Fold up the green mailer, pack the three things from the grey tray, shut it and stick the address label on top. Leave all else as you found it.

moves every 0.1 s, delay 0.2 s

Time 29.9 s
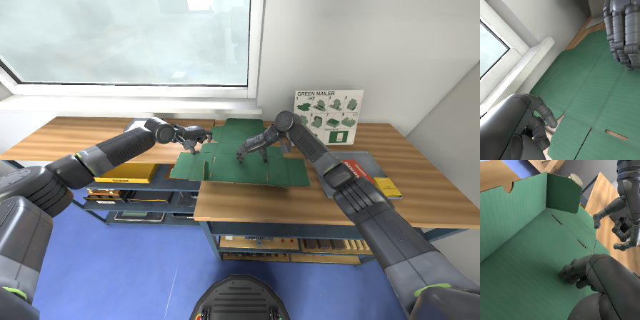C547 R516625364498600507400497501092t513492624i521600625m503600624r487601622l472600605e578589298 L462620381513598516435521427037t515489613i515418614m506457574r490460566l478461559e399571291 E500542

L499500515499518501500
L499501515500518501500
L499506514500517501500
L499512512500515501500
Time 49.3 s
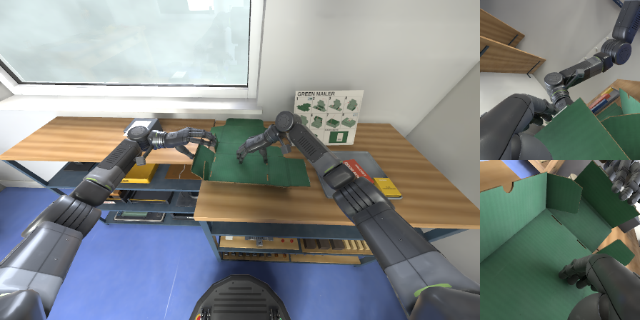C547 R516625364497600507400497501093t513492624i521599625m503600624r487601622l472600605e578590298 L470603358574567506433574504096t515515622i521394624m504394625r487393622l473399604e403590285 E500542

L521491499500501499500t501495502
L520494498e504499503
L515496499
L508498499t500495502
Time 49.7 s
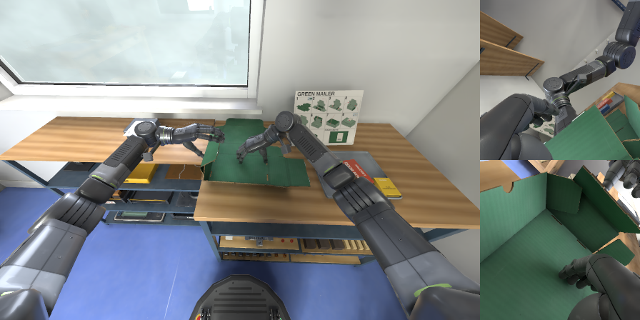C547 R516625364497600507400497501093t513492624i521600625m503600624r487601622l472600605e578589298 L478600357574567505433574505096t516513623i521394624m504394625r487393622l473399604e405590287 E500542

L497501500
L485503501t499495502
R502504500499502499500 L476501502500499502500
R502491505499506499500 L474496502500498506500
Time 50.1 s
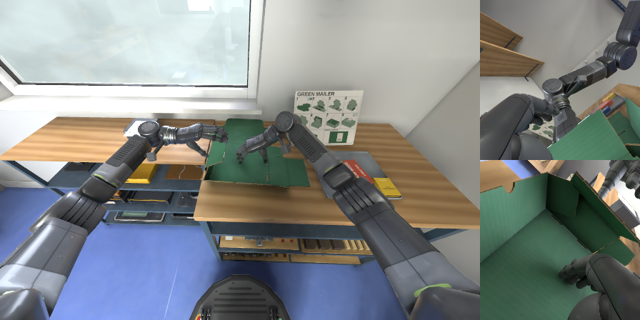C547 R516625364497600507400497501093t513492624i521600625m503600624r487601622l472600605e578590298 L477600357575567505433574505096t515511624i521394624m504394625r487393622l473398604e405590287 E500542

R501475506499507500500 L477483502501497511500t500499500
R500458503 L483469501501497515500
R501462499t501500500 L490470500501497512500t500503499
R501480498 L496484499500499506500t500504499
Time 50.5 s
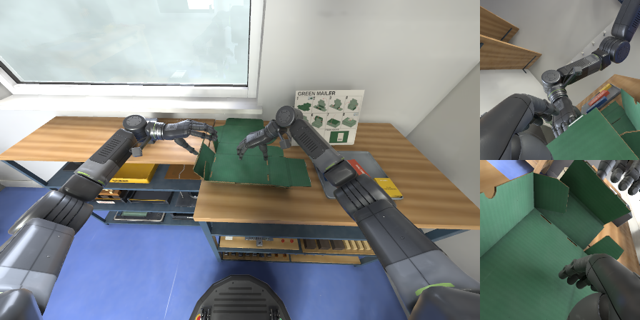C548 R516616365498600505400498508090t515494625i521600625m504600625r487601622l472600605e579586298 L467594357564576508424564503096t515508624i521394624m504394625r487393622l473398604e399583284 E500542

L500497499500500502500
hold
hold
hold
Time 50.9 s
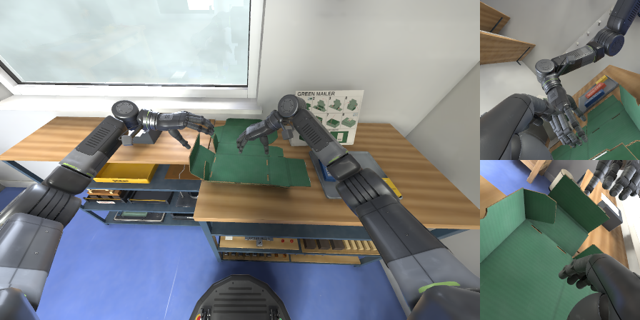C547 R516612365498600505400498508091t515494625i521600625m504600625r487601622l472600605e579584300 L466591358560580508420560502096t515512623i521394624m504394625r487393622l473398604e397580285 E500542

R501499498
R502499498 L501499497
L501499497
hold
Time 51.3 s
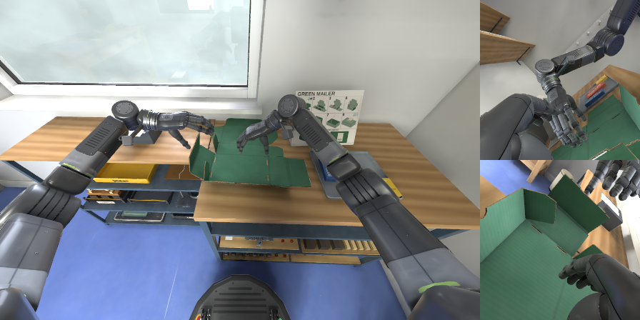C547 R516611365498600505400498508091t515494625i521600625m504600625r487601622l472600605e579584300 L466591358560579509420560502096t515512623i521394624m504394625r487393622l473398604e397580285 E500542

R501500499
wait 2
Ri500501500
Rt500499500i499502500m500492500r500497500
Rt500497499i497503499m500472493r500476498l501490504
Rt500495499i495504499m501451472r501449480l504463503
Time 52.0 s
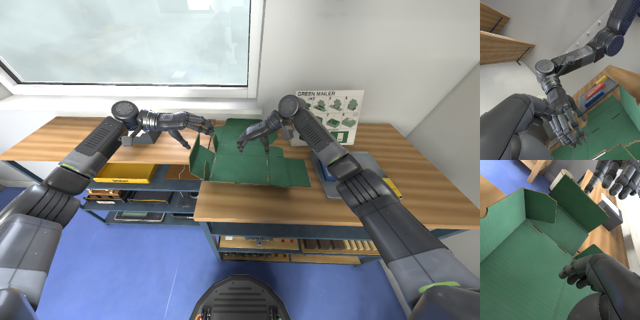C547 R517612365498600505400498508091t515494625i521601625m504598625r488600622l472600605e579584300 L466591357560579509420560502096t515512623i521394624m504394625r487393622l473398604e397580285 E500542

Rt500495499i495504499m502455456r502445456l507441482
Rm501473462r503465451l506451456
Rm500492477r501489468l503476456
Rm501498493r501499489l500498474
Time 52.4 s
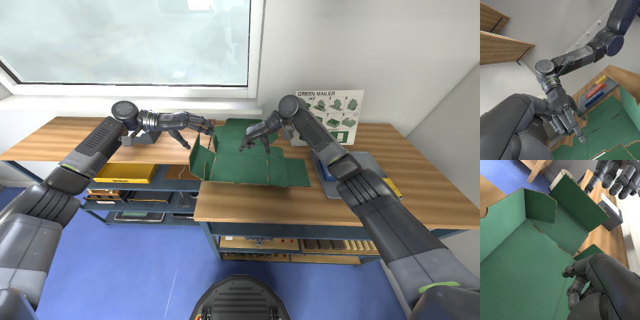C547 R517612365498600505400498508071t515489623i516605624m505546584r489541582l478541588e579584300 L466591357560579509420560502096t515512623i521394624m504394625r487393622l473398604e397580285 E500542

Rm501499495r500500498l500503492
Rr500500498l500501497
Rr500500495l501500497
Rm500500499 B498500500
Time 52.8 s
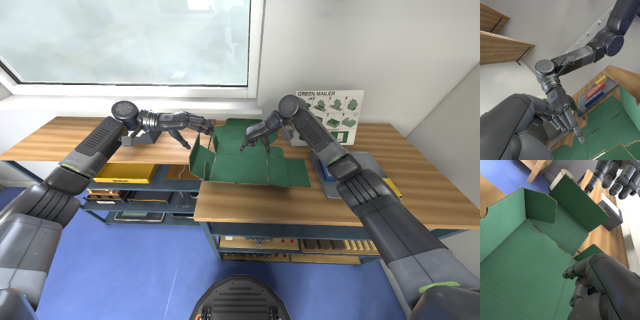C547 R517612365498600505400498508070t515488623i515604624m506543575r490540570l478540562e579584300 L466591357560579509420560502096t515512623i521394624m504394625r487393622l473398604e397580285 E500542

Rr500500498 B490500500
B481500500
B480500500
B488500500
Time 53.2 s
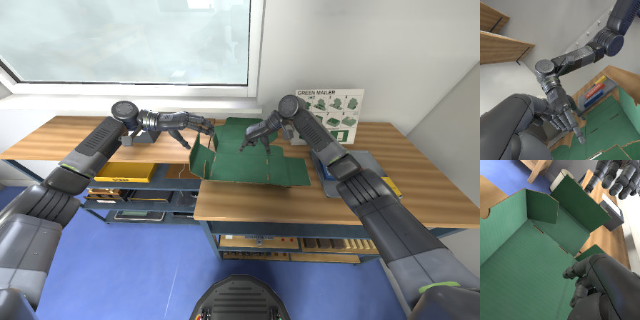C548 R516612364498600505400498508070t515488623i515604624m506543574r490540566l479539560e579584298 L466591357560580508420560502096t515512623i521394624m504394625r487393622l473398604e397580283 E500542

hold
hold
hold
hold
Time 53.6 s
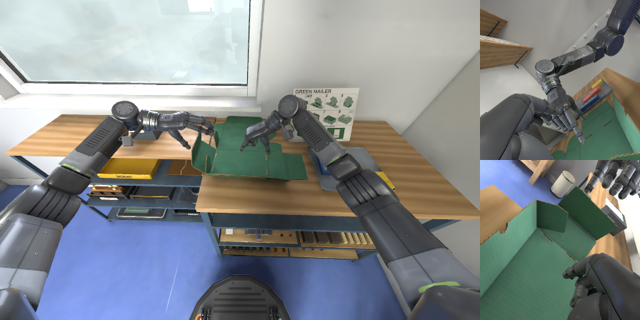C547 R517612365498600505400498508070t515488623i515604624m506543574r490540566l479539560e579584300 L466591358560579509420560502096t515512623i521394624m504394625r487393622l473398604e397580285 E500542

hold
hold
hold
R501500500
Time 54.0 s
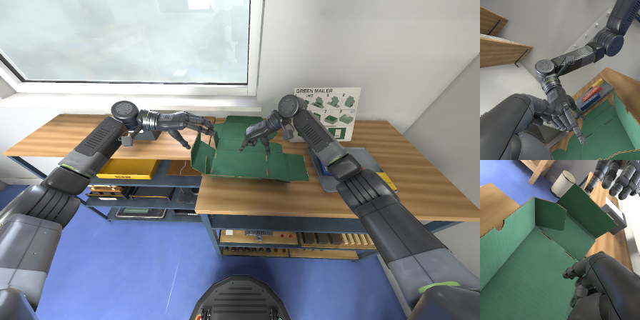C547 R516611365498600506400498508070t515488623i515604624m506543574r490540566l479539560e579584300 L466591357560579509420560502096t515512623i521394624m504394625r487393622l473398604e397580285 E500542

L501499500
hold
hold
hold
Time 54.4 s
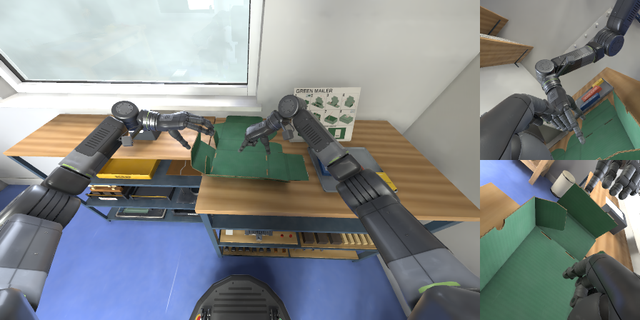C547 R516612365498600505400498508070t515488623i515604624m506543574r490540566l479539560e579584300 L466591357560579508420560502096t515512623i521394624m504394625r487393622l473398604e397580285 E500542

hold
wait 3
R502479497501502500500t500510501i500495501 L507494502500501507500t500495501i500507501m500505500r500505500l499503502
R504461495501505501500t500515501i500489501 L513489506501501515500
R508463490502511502500t500515499i500488501 L517485509501501519500t500496501m500505500r500505500
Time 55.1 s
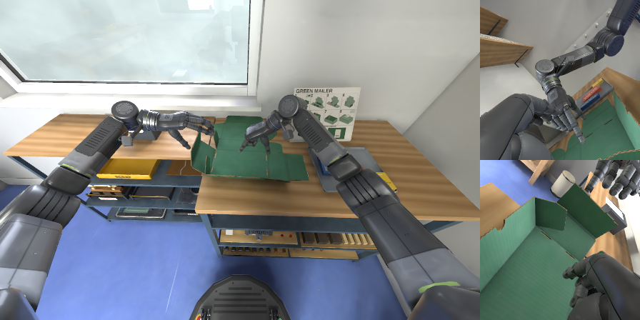C547 R517609364499600505400498509068t515490624i515602625m506543574r490540566l479539560e580583300 L467591358558581508418558503096t515511623i521396625m504395625r488394622l473399604e398579286 E500542

R511481485503516503500t500512493 L517486508501501519500t500496501i500502501m500501500r500504500
R512494483503518503500t500507492i500492491 L520489507501501519500t500492502i500504501m500501500
R511497483504519504500i500492487 L524492506501501519500t500498500i500501500
R511500483504519504500t500503494i500497492 L531499504500502519500t500496501i500503500m500502500
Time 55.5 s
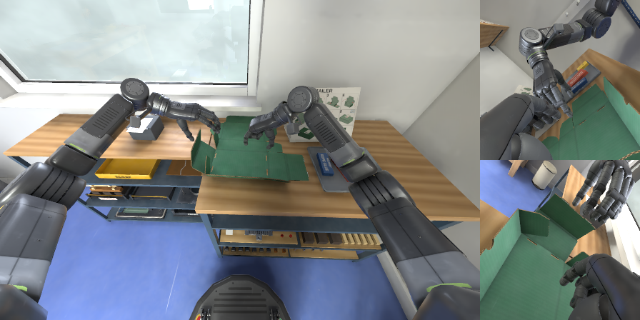C547 R520599360497599510404494528042t516508619i515588625m506543574r490540566l479539560e588585296 L473586362534594508406534505089t515505625i521402626m504399625r488401622l472401605e404568294 E500542

R511502483503518503500t500502498i500500499 L537507501499502518500t500493501i500503500m500503500e533480520
R511502483503518503500t499506497i500497502m500500499r500501498l500500499 L540520495498501516500t500502499i500498500m500502500
R511502483504519503500t498501498i500498497m499500500r500501500l500499500 L536530491498499514500
R510502483504519503500t500500498l500499500 L524541487499498508500
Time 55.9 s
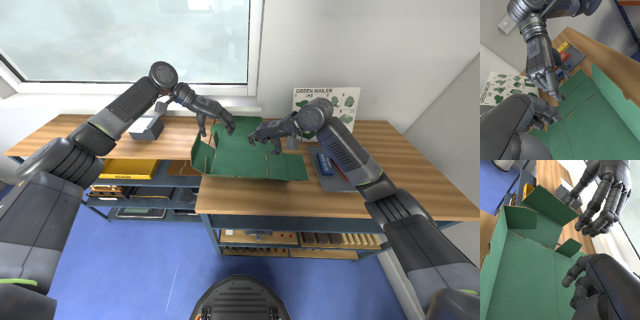C547 R524600354496599516415488552036t515512614i515583617m506543574r490540566l479539559e597591288 L486590363509599506401509506081t515499626i521405626m504402625r488401622l472401605e416561302 E500542

R509503483503519503500m500500501l500500501 L511547484500497503500
R509503483503518503500 L503550483500497500500e488526490
R509502483504518503500t500499500 L501549481500497499500e487524489
R510502483504518503500 L500545474
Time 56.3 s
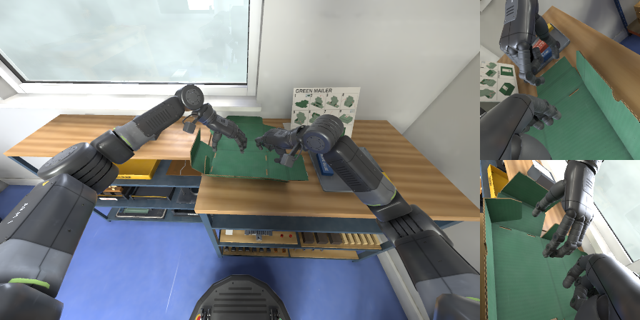C547 R529601347496597523433481572036t515512612i515582614m506543574r490541566l479539560e603596280 L492608357501600505400501503089t515505624i521401626m504402625r488401622l472401605e417569301 E500542

R510502483503519503500 L500537468501498500500
R510503483503519503500 L499522467501497500500
R510502483504519502500 L498507470500497500500
R510503484504519502500 L497500474500497500500
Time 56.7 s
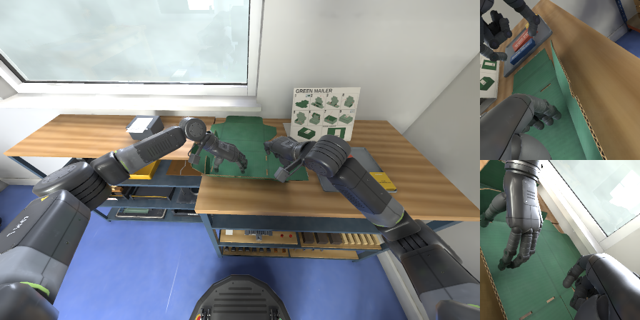C547 R533603341498596529455474586036t515511612i515582613m506543575r490541566l479539560e605602273 L492624346501600506400501499089t515505624i521401626m504402625r488401622l472401605e409577295 E500542

R509503484503518503500 L497500476500497500500
R509503484503518503500 L498499478499496499500
R510502483503519503500e494511493 L499499480499496499500i501500500
R510502483504519502500 L499500486
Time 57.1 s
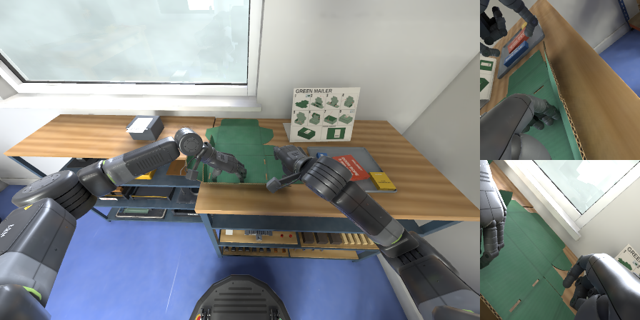C547 R538604335502594533481468593036t515511612i515582613m506543575r490541566l479539560e603607268 L491624336501600506400502494089t514505624i520401626m504402625r488401622l472401605e403578291 E500542

R510502483504519502500 L499499496t502500501
R509502484503518503500 L499497511
R510503484503519503500 L499495525500501500500
R510503484503519503500 L496496537500504500500t500499500e518494514
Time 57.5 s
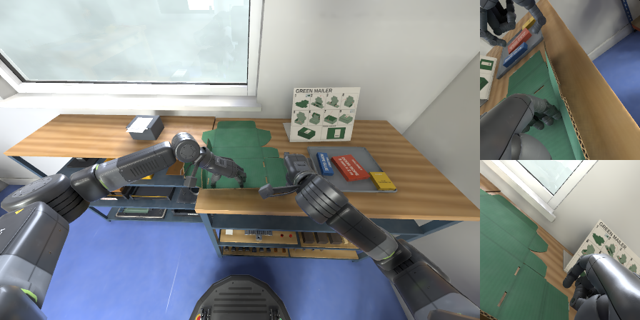C547 R542605328507593537507462592036t515511612i515582613m506543575r490541566l479539560e600612265 L491624335502600505400502492089t516505625i521401626m504402625r488401622l472401605e402578291 E500542

R509503485503518502500 L492499543501507500500
R505501490502511501500 L493505530501505500500t499500499
L497510511
R500499498 L499512500
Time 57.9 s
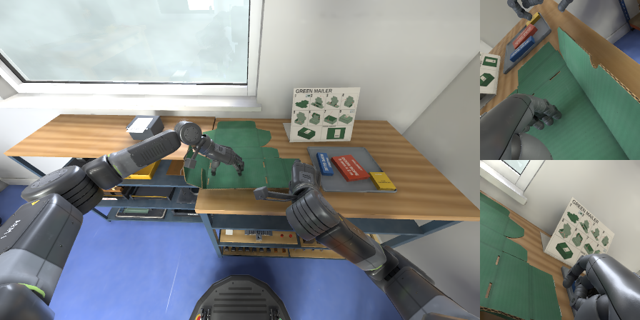C547 R546606323513591539530459586036t515511612i515582613m506543575r490541566l479539560e595616263 L489624349502600505400502499088t516504625i521401626m504402625r488401622l472401605e409577295 E500542

L498514498
L497514498
L497514499t498497501
Lm500499501
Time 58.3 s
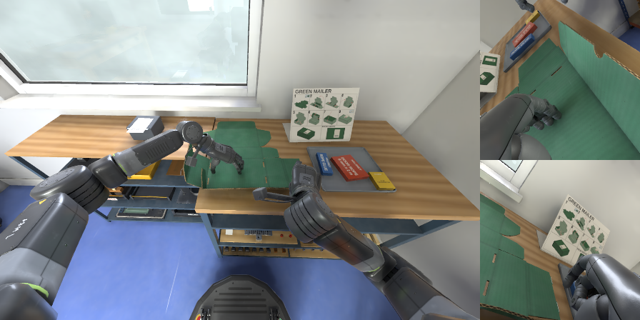C547 R546606323513591539530459586036t515511612i515582613m506543575r490541566l479539560e594616264 L489625351502600506400502499090t516507624i521401626m504402625r488401622l472401605e410577297 E500542

Lm500498501
L496514499499501500500t498496501i499500500
hold
Lt498496501m500498501
Lt497495501m500498501
hold
R499500503
R498500505 Lm500498501
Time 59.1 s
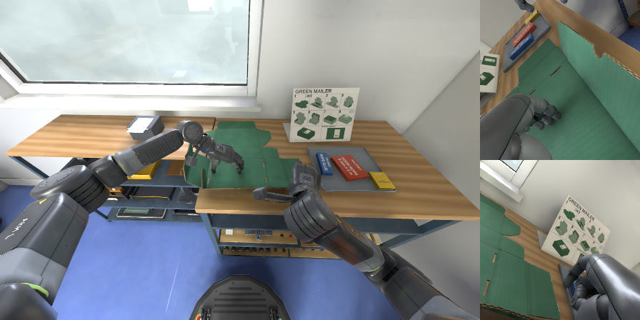C547 R546606323513591539530459586036t515511612i515582613m506543575r490541566l479539560e595616264 L489625351501600506400501499090t516506624i521401626m504402625r488401622l472401605e410577297 E500542

hold
Lt496495501
Lm500497501
Lt496494501
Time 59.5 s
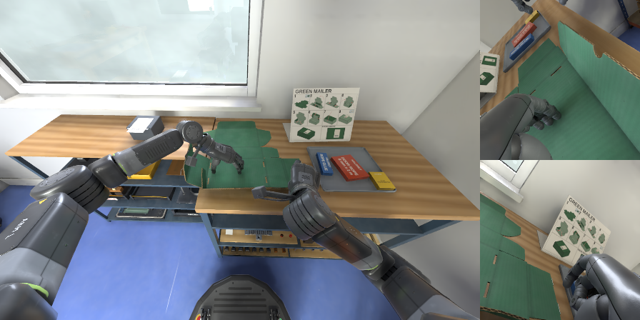C547 R545606324513591539530459586036t515511612i515582613m506543575r490541566l479539560e594616265 L489625351501600506400501499089t516506625i521401626m504402625r488401622l472401605e410577297 E500542

R500501502
R501513507500497500500 Lt498497500m500499500
R503530514500493500500e523497479 L498515499t499494501i500503501m500502500
R503542518500492500500e525497475 Lt499493501i500504501
R502544519500494500500e517498479
R502528519e508498491 Lt499493501
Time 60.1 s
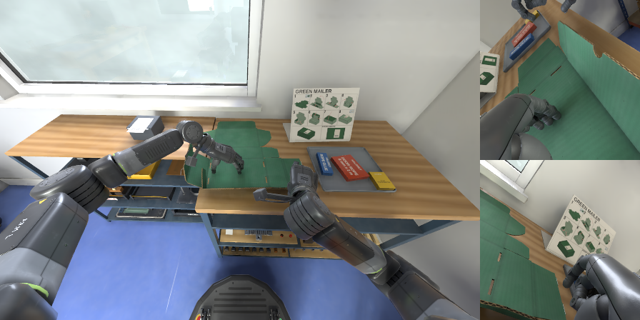C547 R546616329511591540523459588036t515511612i515582613m506543575r490541566l479539560e601616258 L489625351501600506400501499089t516506624i520402626m504402625r488401622l472401605e410577297 E500542

R504505520 Lt499494501i500502500
R503489526500498500500 Lt499495501
R500484533500495500500 Lm500500501
R495488537499493501500 Lt499496501i501501500
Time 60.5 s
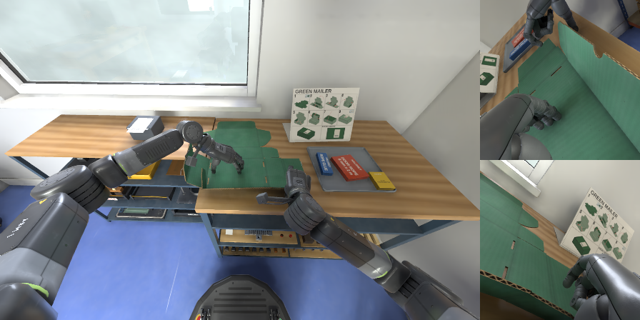C547 R547622335510591540521459589036t515511612i515582613m506543575r490541566l479539560e602614258 L489625351501600506400501499089t516507624i520402626m504402625r488401622l472401605e410577297 E500542

R489494537497493501500
R484499533494492501500e489491526 Lt499497501i501500500
R481501527492492501500e488491526
R479503521491494501500t500501500
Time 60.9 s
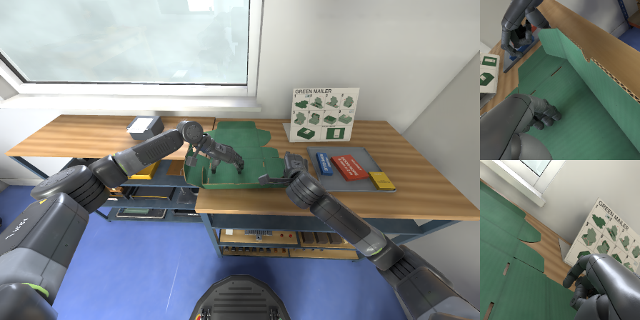C547 R544619349505593537513462592037t515511612i515582613m506543575r490541566l479539560e599611268 L489625351502600506400502499089t516507624i521403626m504403625r488401622l472401605e410577297 E500542

R476504518490496501500 Lt499496500
R472503513490498501500 Lt499494500i500501500
R470503507491499501500 Lt499494501
R470501500494500500500t501500500 Lt499494501
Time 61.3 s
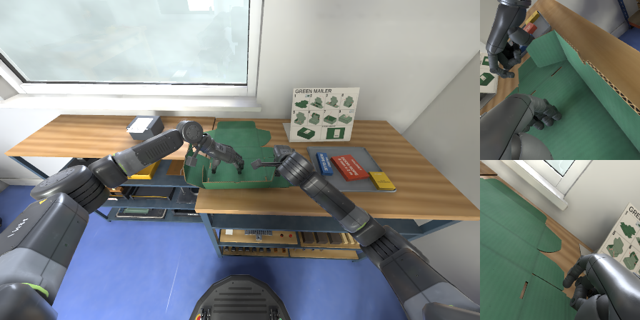C547 R535620357501597525506475597036t514511612i515582613m506543575r490541566l479539560e590608278 L489625351502600506400502499089t516507624i521403626m504403625r488401622l472401605e410577297 E500542

R474499494 Lt499495501
R477497489 Li500500501
R480499485 Lt498496500
R483502483t502500501
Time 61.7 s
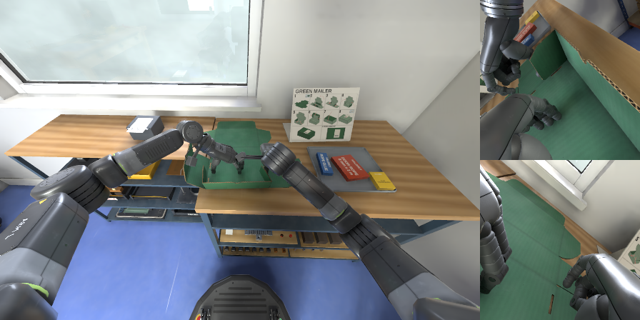C547 R524620356501598518506482598036t514512612i515582613m506543575r490541566l479539560e581609282 L489625350502600506400502500089t517507624i521403625m504403625r488401622l472401605e410577297 E500542

R487504483e495504498 Li500499499
R491504486 Lt499497501
R494504488t501499500
R496503492 Lm500499500
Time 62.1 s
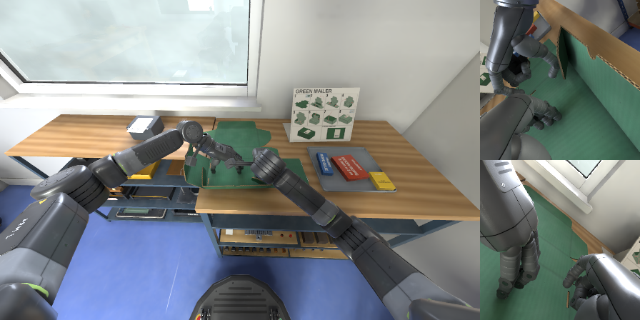C547 R518621349501598518506482598035t516512613i515582613m506543575r490541566l479539560e579611281 L489625351502600506400502500090t516507623i521402626m504402625r488401622l472401605e410577297 E500542

R499502498
R504498509t500498499
R512494522
R522495528t499499499
